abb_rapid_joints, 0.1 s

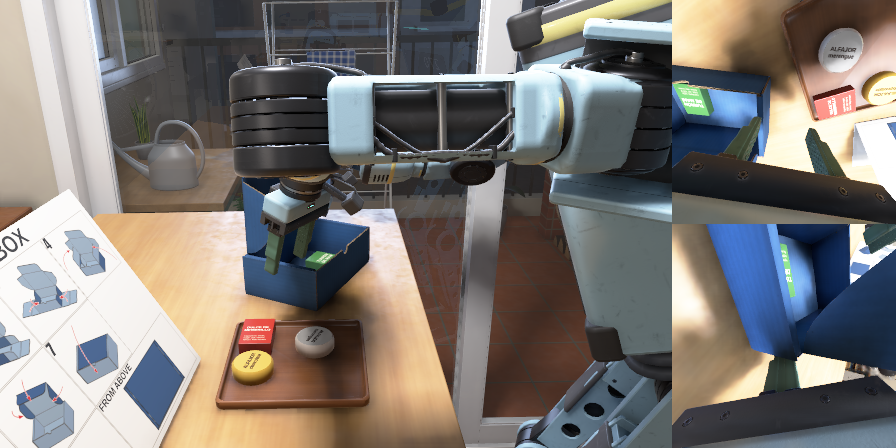R joints 63 20 -34 67 82 -75 22, 589 -98 43, 7 76 -64, 4 64 77, 0. L joints 114 38 -107 114 72 -69 68, 482 148 109, 26 -5 -96, 20 98 1, 62. Torso joints 461. Base. Camera 87 892 496, 36 -86 -37, -93 -38 -1
T_ROB_R: MoveAbsJ [62.9,19.9,-34.5,66.5,82.2,-75.2,21.6], vmax, fine, tool0;
T_ROB_R: g_MoveTo 0.0;
T_ROB_L: MoveAbsJ [113.7,38.3,-107.4,113.5,72.2,-69.3,68.0], vmax, fine, tool0;
T_ROB_L: g_MoveTo 62.5;
Set_torso [461.2];
Set_base [0.0,0.0,0.0];

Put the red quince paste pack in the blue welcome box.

T_ROB_R: MoveAbsJ [62.8,19.9,-34.5,66.6,82.2,-75.2,21.7], vmax, fine, tool0;
T_ROB_L: MoveAbsJ [113.8,45.1,-108.1,114.2,74.7,-64.5,46.0], vmax, fine, tool0;
